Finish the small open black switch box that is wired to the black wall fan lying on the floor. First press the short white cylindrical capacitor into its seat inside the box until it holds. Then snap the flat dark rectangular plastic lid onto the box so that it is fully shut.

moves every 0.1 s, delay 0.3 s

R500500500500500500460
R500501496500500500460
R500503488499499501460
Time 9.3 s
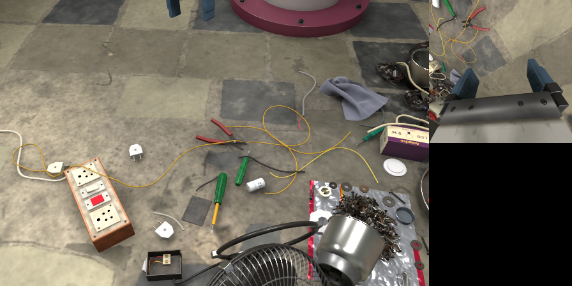C550 R484623460506596473416519550094e494420488

R499506475497497503500
R498509462496496504500
R497511452495495505460
R497512446494495505460
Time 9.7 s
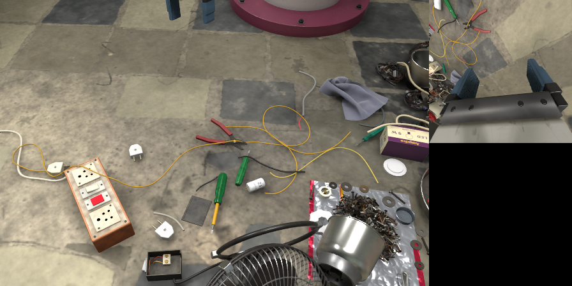C550 R484624455504596472414518548079e496421486

R498513445494495505467
R498513444494494506500
R497513445493494506500
R497514445493495505500
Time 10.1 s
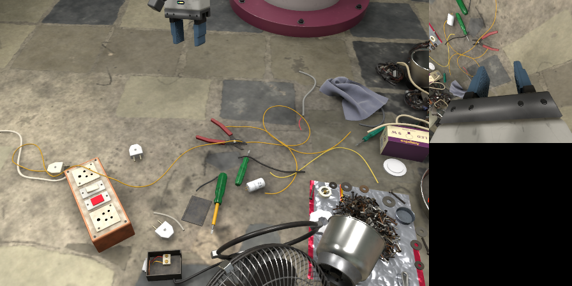C550 R483629433500594465410515541034e504430480

R498516446493495504500
R498517446493494505500
R497518446493494505500
R498519446493494504500
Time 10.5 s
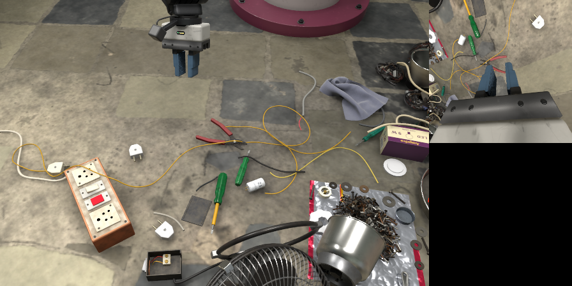C550 R482635413497591458406512533021e509439476

R497519446493494504500e507537485
R497518446493494504500
R498519446492494504500
R498520447492494504500
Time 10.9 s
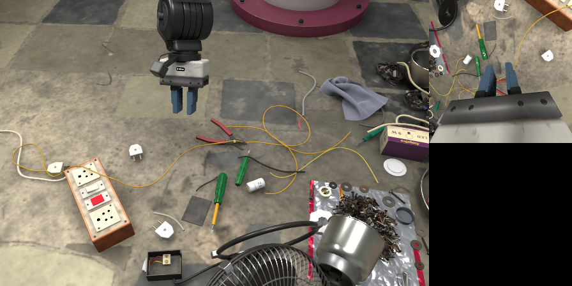C550 R480644387495585448403508522021e514458468

R498521450493495503500
R498520454493495503500
R499520457493495503500e508548498
R498520457494495502500e510552503
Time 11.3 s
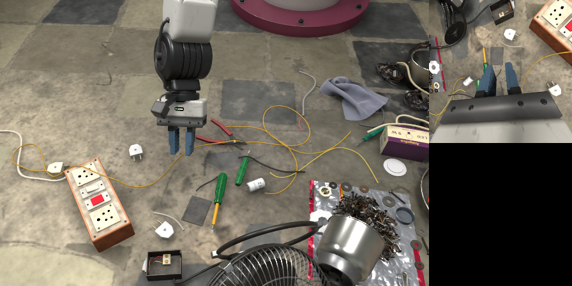C550 R479652365496580440401505513021e517476463

R498519458494495502500e511557507
R498517462494495502500e511555509
R499515468495496502500e509549508
R499513471495497501500
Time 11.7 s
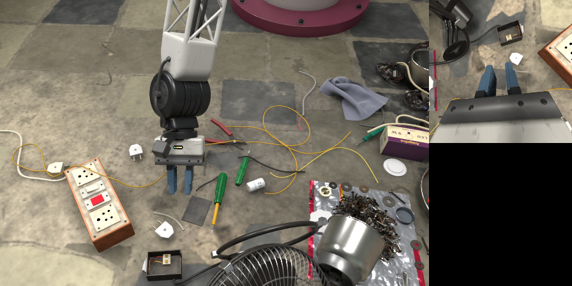C550 R479660347498574433400503505021e521497463

R499511475496497501500
R499510480497498501500
R499505487497499501500
R499503495
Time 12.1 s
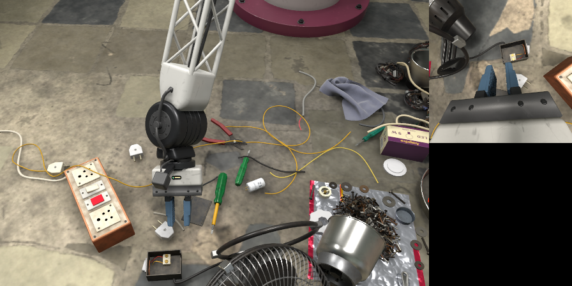C550 R478665335500570429400501500021e524511464

hold
R499500500500500500500
hold
R500500500
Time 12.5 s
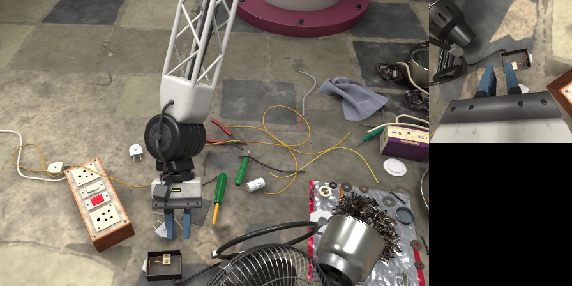C550 R478667331501568427400500499021e525520464

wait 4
R500504496500500500495
R500509491
R500513489499501500500e505527503
R500513487e507531505
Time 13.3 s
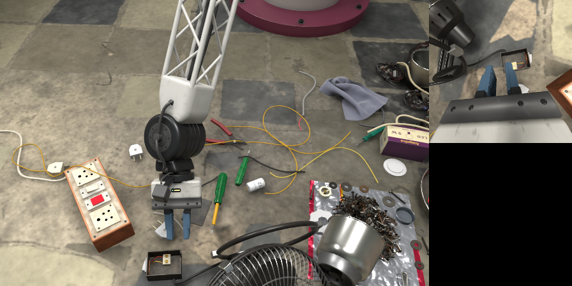C550 R478668330501568427400500499021e525521464

R500514487499502500500e507535507
R500513489e507534508
R500513492e507533510
R500510493e506530510
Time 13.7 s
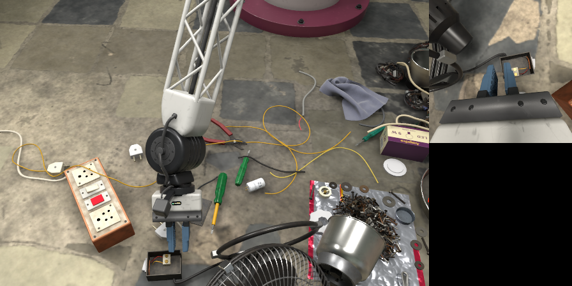C550 R478673325500567426400500500016e527533465

R500509496e505524508
R500506498e503516506
R500503499e502508503
Re501503501
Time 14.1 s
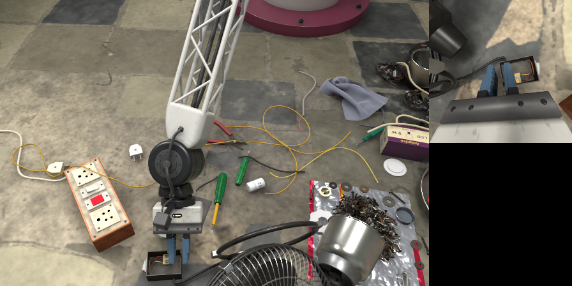C550 R478678322500567426400500501016e529543468

hold
R501501500499500500484
hold
R500501500500500500500
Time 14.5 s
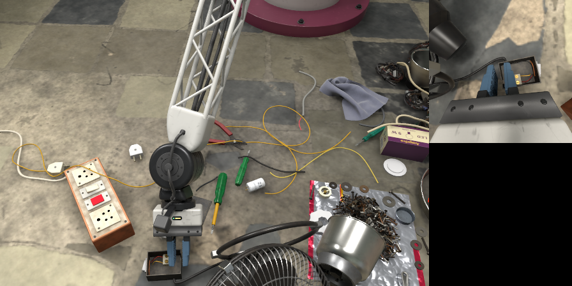C550 R478679322499567426400500501016e529547469

hold
hold
R500500501
hold
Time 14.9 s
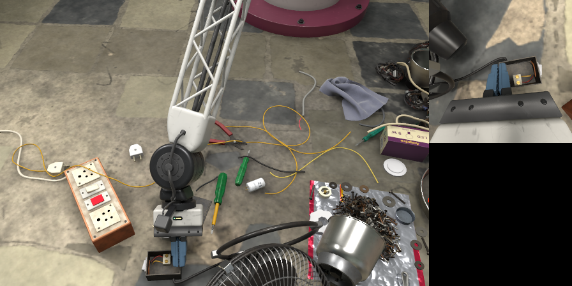C550 R478679322499567426400500501001e530548470

hold
hold
R501500501500499500500
R503499504500496500500
